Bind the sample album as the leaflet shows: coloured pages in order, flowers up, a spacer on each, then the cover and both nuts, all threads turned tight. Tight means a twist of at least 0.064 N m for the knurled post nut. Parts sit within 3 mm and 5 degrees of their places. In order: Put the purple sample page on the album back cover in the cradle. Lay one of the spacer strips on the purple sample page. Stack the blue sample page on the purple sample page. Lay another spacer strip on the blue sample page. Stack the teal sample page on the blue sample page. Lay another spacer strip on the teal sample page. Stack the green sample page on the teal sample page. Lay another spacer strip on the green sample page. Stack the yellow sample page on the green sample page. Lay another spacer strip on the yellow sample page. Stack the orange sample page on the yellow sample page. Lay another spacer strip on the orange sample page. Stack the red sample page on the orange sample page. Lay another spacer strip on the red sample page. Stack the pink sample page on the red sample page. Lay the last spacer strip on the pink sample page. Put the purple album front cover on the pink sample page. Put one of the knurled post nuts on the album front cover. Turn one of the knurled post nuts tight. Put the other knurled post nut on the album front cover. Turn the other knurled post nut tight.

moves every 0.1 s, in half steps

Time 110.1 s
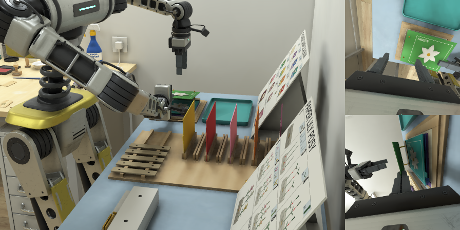C521 R497631627522516596496599484001e467588513 L507618659500600500478500403070e446549694

R504506499
R501504501497500500500
R497502503496500501500
R497500503
R501500501
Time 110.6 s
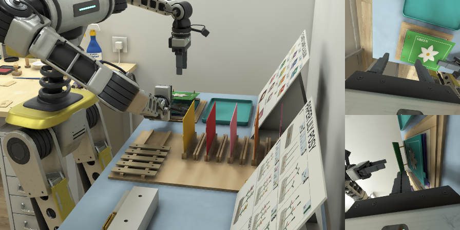C521 R497632627522517596496598483001e467588513 L507618659500600500478500403070e446549694

R503502500497500500500
R501504501496500501500
R500502500
hold
hold
hold
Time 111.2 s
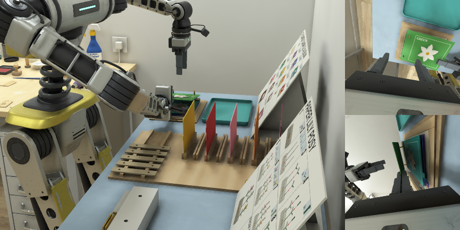C521 R498632627522520596495598481001e468587513 L507618659500600500478500402070e446549694

R500504500497500500500
R500506503493500501500
R500508503490500501500
R500506503493500501500
R500504500
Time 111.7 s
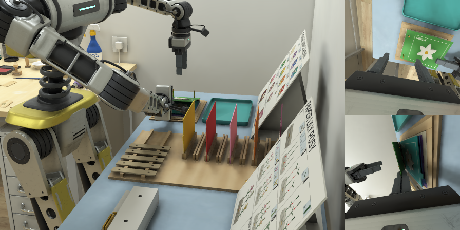C521 R498634627521525594494597476001e468587514 L507618659500600500478500402070e446549694

hold
hold
R500500500499500499540 L500500500500500500460
R500500500499500499540 L500500500500500500460
R500500500500500500540 L500500500500500500463
R500500500500500500515
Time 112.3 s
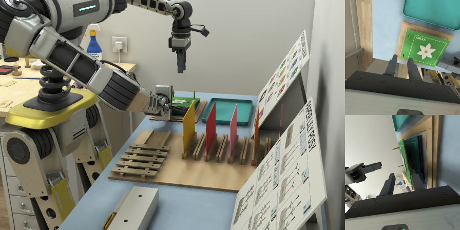C521 R498634627521525594495597475049e468587513 L507618659500600500478500402028e446549694

hold
hold
R499500496
R493498487
R486496472
R478494452
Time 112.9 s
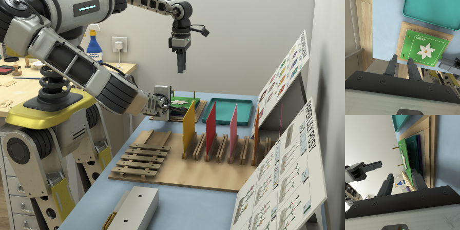C521 R496633624521526594495597475049e466589510 L507618659500600500478500403028e446549694

R475472449
R473440462
R476420467500498489500 L499502496
R483424460497496475500e458520446 L500504486
R490438453496496465500e471502448 L500506469
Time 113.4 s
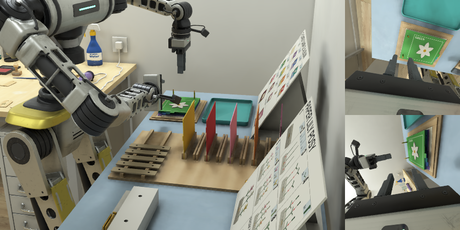C521 R490619613523525594504596474049e456595493 L507618658500600500478500402028e446549694

R496450453499494462500e485486450 L503510449
R499458453499494462500e493476450 L503516429
R499460453496494462500 L503522412
R497460455496494462500 L502524400499500499500
R499462453497494460500 L499524394
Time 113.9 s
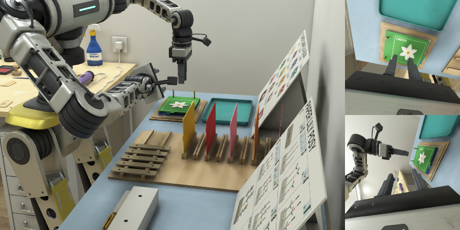C521 R489607600526519595538588471049e453589479 L508623638500600501478501403028e465549693

R500466449499494462500 L493522394
R502468442497494463500 L485520397
R505472436496496462500 L476520397
R506478429497496460500 L471518397e626498417
R510486419497494460500 L467518398
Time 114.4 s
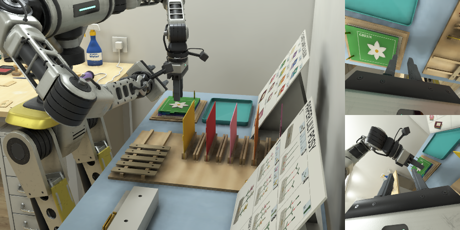C521 R490599584528513595568567471049e449575466 L503629611500600501478501403028e499548678

R516492405496494462500 L465516399
R520500395497494463500e473430456 L461516398
R522504391497494463500e470444465 L464514398
R523506390497494463500e466458469 L464514398
R523506390496496462500e463474474 L464514398
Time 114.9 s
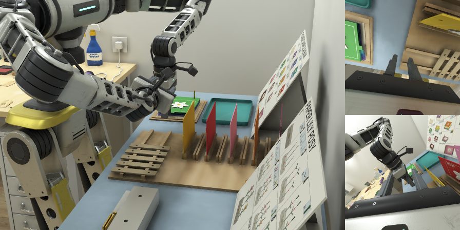C521 R494599556526506596588539474049e441559454 L493633584500600501478501402028e522554645

R523506390496496462500e466482480 L465514399
R522506391496494462500e476490487 L467512401
R520506401497494466500 L471510408
R517504415497496472500 L473510422
R513504436499498479500 L480508443
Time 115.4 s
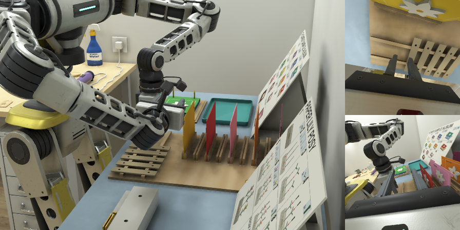C521 R500600529523501597597507477049e434557450 L484636559500600501478501402028e525561615

R510502459499498484500 L486504463
R506502477 L493502479
R503500492500500497500
hold
hold
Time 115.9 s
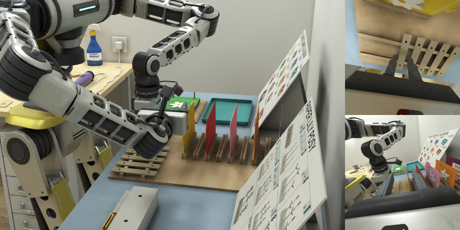C521 R501600523522500598598500478049e433558450 L482637553500600500478500402028e524563609

hold
hold
L500506500
L500516500
L503528500
L503534500
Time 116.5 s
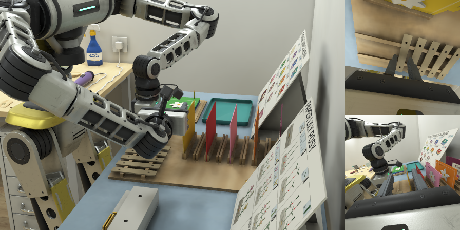C521 R501600523522500597597500478049e433558450 L483640554500600500478500402028e524564609

L501530499
L500520500
L500510500
hold
hold
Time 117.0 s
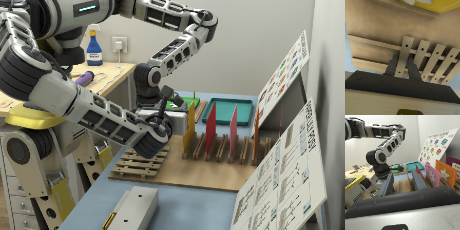C521 R501600523522500597597500478049e433558450 L483645553500600500478500403028e523567609

hold
L500500500500500500472
hold
hold
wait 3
L501494501
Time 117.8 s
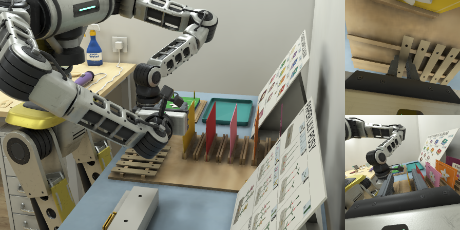C521 R501600523522500597597500478049e433558450 L483645553500600500478500403021e523567609

L503486506
L506478517
L510470535
L520470557
L528478579
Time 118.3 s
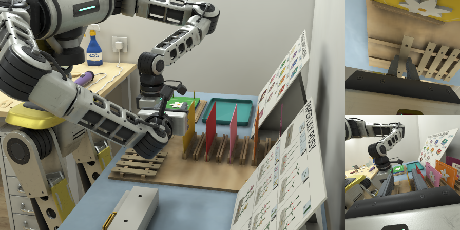C521 R501600523522500597597500478049e433558450 L486638563500600500478500402021e525562617

L532484595e501464606
L535484601e491460619
L535484601e477464624
L536486602e461466626
L533486602
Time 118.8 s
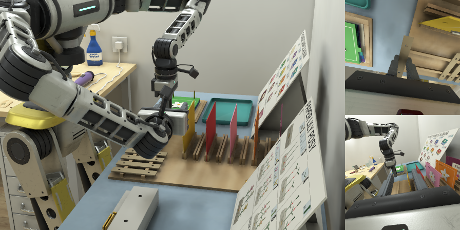C521 R501600523522500597597500478049e433558450 L496634590500600500478500403021e521553649

L532486603
L529488603
L526492603
L524496606
L521498609
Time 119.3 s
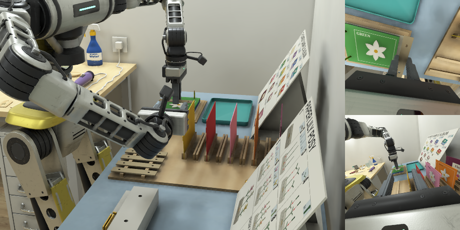C521 R501600523522500598598500478049e433558450 L503632617500600499478499402021e495548681

L518500609
L516500608
L515500606
L515500606
L515500598
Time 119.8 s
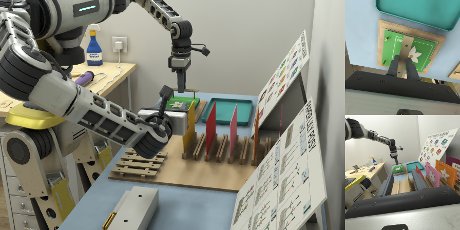C521 R501600523522500597597500478049e433558450 L507632646500600500478500402021e464547693

L514500582
L510506558
L504514530
L501514510
hold
